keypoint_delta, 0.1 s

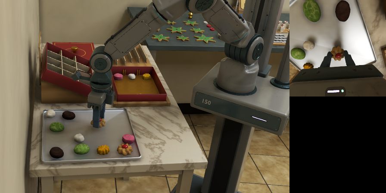R -83 736 1178, 0 100 0, 23 0 97, 41. Base. Camera 755, 5 47 88, 100 -10 0

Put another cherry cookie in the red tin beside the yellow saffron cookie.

R509469519502500504500500495 B500500500
